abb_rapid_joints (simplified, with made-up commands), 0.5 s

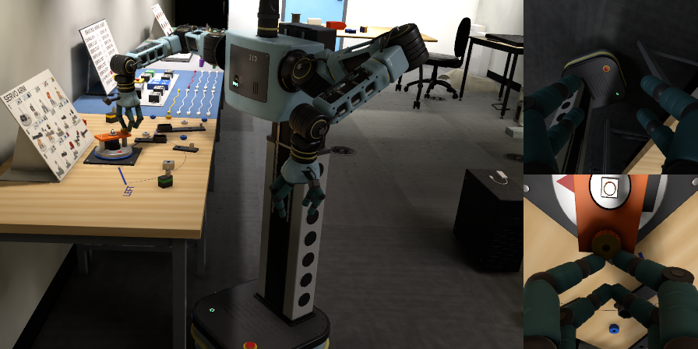R joints 92 104 -106 123 -97 84 -79, 293 -438 97, -9 -2 -100, 15 -99 0, 5, tips 16 -12 129, 19 9 129, -19 6 128, -19 -4 128. L joints 31 120 -55 123 114 -63 163, 276 436 138, -5 -17 -98, 94 -34 1, 54, tips 19 35 131, 19 -35 131, -19 -35 131, -19 35 131. Torso joints 701. Base. Camera 1052 1287 674, -58 -73 -37, -80 60 6
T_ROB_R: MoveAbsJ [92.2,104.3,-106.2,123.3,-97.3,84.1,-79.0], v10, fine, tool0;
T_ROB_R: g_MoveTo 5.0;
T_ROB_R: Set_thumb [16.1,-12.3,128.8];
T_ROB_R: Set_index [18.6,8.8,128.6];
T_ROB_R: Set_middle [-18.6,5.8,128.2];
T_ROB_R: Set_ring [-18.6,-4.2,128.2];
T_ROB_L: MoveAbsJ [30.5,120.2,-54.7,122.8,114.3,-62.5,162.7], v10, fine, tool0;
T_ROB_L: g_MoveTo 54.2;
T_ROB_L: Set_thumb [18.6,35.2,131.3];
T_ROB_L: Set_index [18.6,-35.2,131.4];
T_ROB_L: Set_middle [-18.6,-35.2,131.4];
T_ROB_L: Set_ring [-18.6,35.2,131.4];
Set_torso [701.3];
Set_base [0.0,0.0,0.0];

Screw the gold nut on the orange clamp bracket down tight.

T_ROB_R: MoveAbsJ [92.4,103.9,-106.0,123.0,-97.3,83.5,-78.9], v30, fine, tool0;
T_ROB_R: g_MoveTo 35.7;
T_ROB_R: Set_thumb [17.7,-29.0,130.1];
T_ROB_R: Set_index [18.6,25.8,129.9];
T_ROB_R: Set_middle [-18.6,23.0,130.1];
T_ROB_R: Set_ring [-18.6,-23.4,130.2];
T_ROB_L: MoveAbsJ [30.7,120.5,-54.9,123.1,114.4,-62.3,162.5], v10, fine, tool0;
T_ROB_L: g_MoveTo 54.3;
T_ROB_L: Set_thumb [18.6,34.6,131.5];
T_ROB_L: Set_index [18.6,-35.3,131.5];
T_ROB_L: Set_middle [-18.6,-35.3,131.5];
T_ROB_L: Set_ring [-18.6,35.3,131.5];
Set_base [0.5,0.1,0.1];
